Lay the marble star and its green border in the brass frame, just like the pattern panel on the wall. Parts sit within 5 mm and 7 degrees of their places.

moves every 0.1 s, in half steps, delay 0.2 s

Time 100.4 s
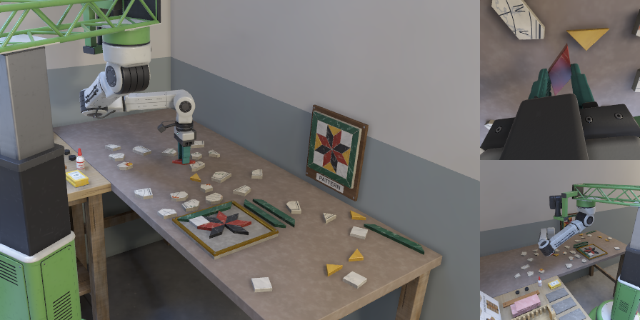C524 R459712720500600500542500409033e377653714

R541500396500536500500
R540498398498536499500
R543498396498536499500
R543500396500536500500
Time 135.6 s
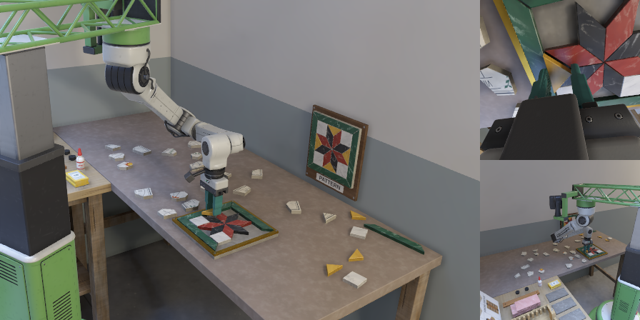C524 R491718635500600500560500420033e456666710

R501508498
R501508498
R501508498
hold
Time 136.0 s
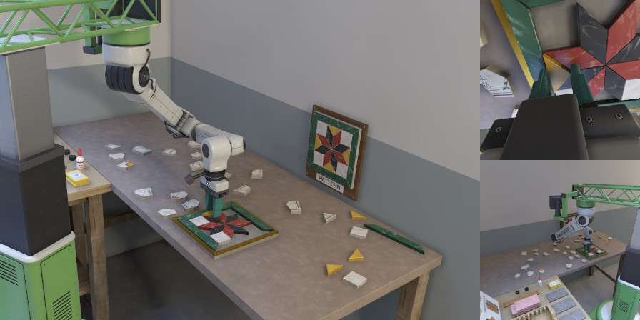C524 R491720635500600501560501420033e456667709

hold
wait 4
R499500502
hold
hold
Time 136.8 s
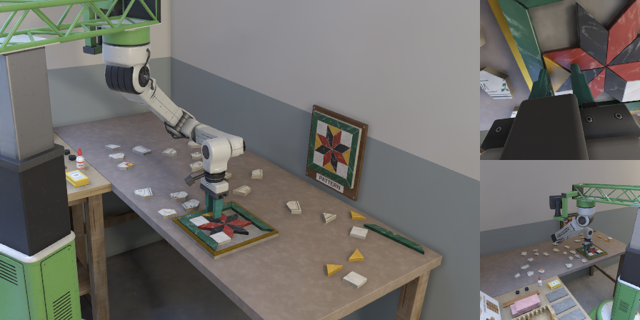C524 R491721635500600501560501420033e456667709

hold
R500500500500500500510
R500500500500500500506
hold
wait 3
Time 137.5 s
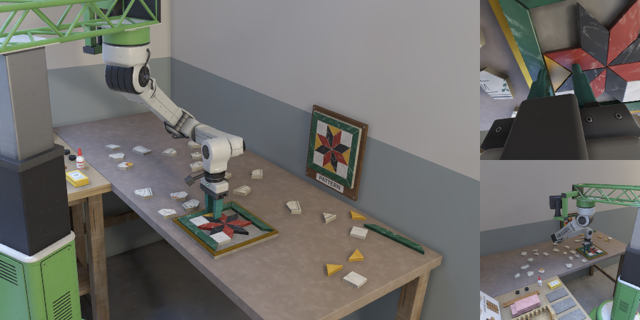C524 R491721635500600501560500420041e455667709

R500490500
R497472503500498500500
R489460519500494500523
R473460543500486500500e466474539
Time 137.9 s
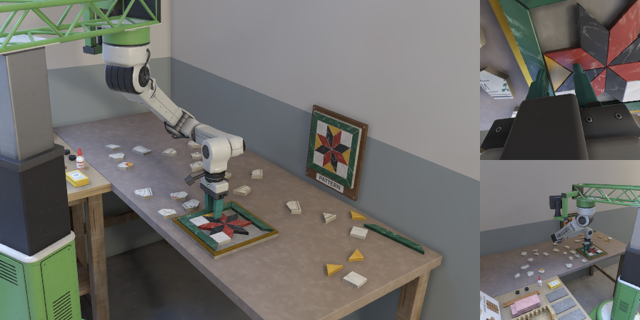C524 R491720635500600501560501420039e455667709

R459468564500480500500e453448564
R452480578500476500500e425444570
R446492587500476500500e396454562
R444498588500476500500e379460551
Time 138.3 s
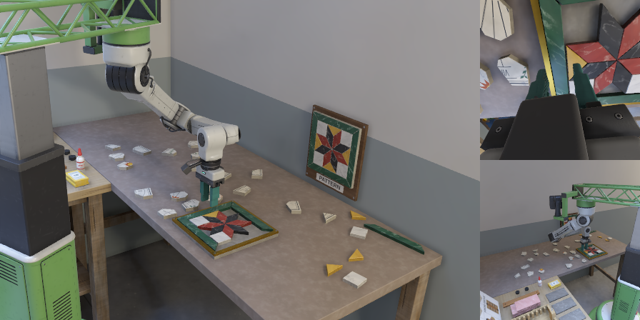C524 R486713643500600501567500426039e449661717

R446498589499476502500e376456539
R446498587499476502500e374452530
R446500589500476500500e368452515
R446502589500476500500e364460498
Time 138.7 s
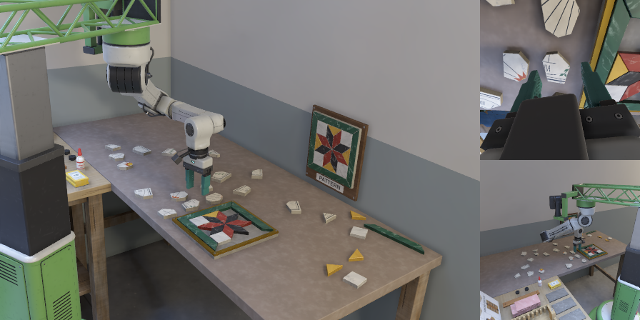C524 R473711664500600500581500441062e418649730

R448502581500478500500e379464487
R455504571500480500500
R466506558500484500500
R476508542501488503500
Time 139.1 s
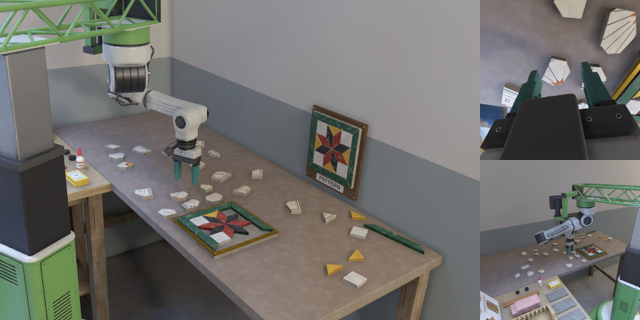C524 R462712682501600500590499455062e392640728

R485506524501492503500
R494504511500496500500
hold
hold
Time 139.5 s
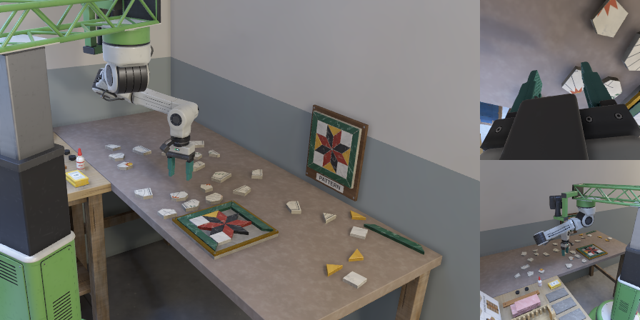C524 R458713690500600500593500463062e385638726

hold
hold
hold
R501498498
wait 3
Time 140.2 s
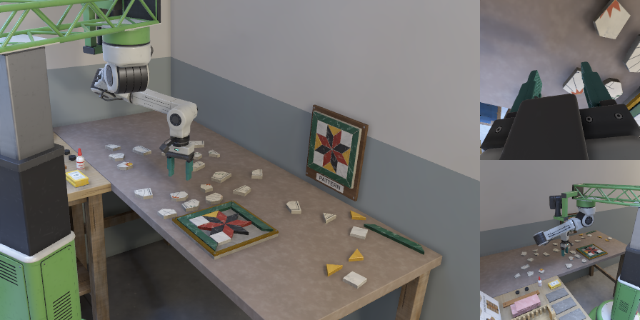C524 R458713690500600500593500463062e385638726

B500498499
B500494496
B499487491
B499479486
B499473482
